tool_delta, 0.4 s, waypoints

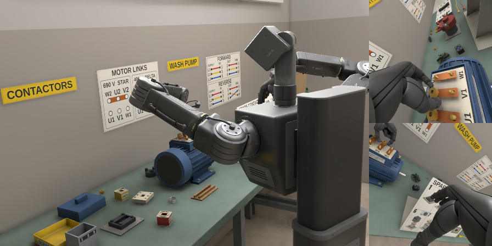R 327 297 1489, 0 100 0, -55 0 84, 81, tips 13 -10 103, 18 89 104, 3 90 105, -11 90 102, -24 88 86. L -26 400 1510, -1 100 -1, -4 -1 -100, 14, tips 13 -21 104, 12 -58 106, 5 -38 57, -8 -34 52, -18 -33 46. Base. Camera 599, -2 23 97, 100 7 0

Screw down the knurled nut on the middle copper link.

R499500500500500500500 L499500499501501391499t500500500i499501500m500500504r500500503l500500504 B500500500
